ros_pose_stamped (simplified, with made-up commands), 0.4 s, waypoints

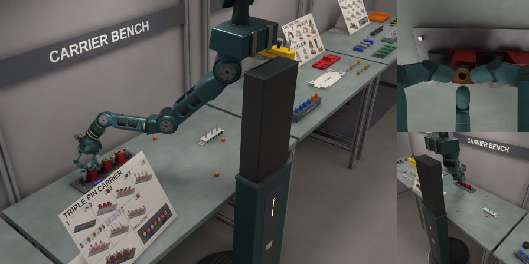R 517 387 68, 2 9 -100, -44 -89 -9, 22, tips 0 -21 136, 17 10 136, -16 9 136. Base. Camera -882 1165 1174, 59 -62 -52, -73 -69 -1
pose: {position: {x: 0.5171, y: 0.3871, z: 0.0676}, orientation: {x: -0.973, y: 0.225, z: -0.002, w: 0.046}}
gripper: {position: 0.0221}
thumb: {thumb_x: 0.0000, thumb_y: -0.0207, thumb_z: 0.1361}
index: {index_x: 0.0166, index_y: 0.0096, index_z: 0.1359}
middle: {middle_x: -0.0157, middle_y: 0.0090, middle_z: 0.1363}
base: {forward: 0.0000, left: 0.0000, turn_left: 0.000}

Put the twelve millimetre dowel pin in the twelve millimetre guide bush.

pose: {position: {x: 0.5171, y: 0.3870, z: 0.0705}, orientation: {x: -0.973, y: 0.225, z: -0.002, w: 0.046}}
gripper: {position: 0.0278}
thumb: {thumb_x: 0.0000, thumb_y: -0.0221, thumb_z: 0.1360}
index: {index_x: 0.0181, index_y: 0.0105, index_z: 0.1359}
middle: {middle_x: -0.0196, middle_y: 0.0115, middle_z: 0.1363}
base: {forward: -0.0001, left: 0.0000, turn_left: 0.000}
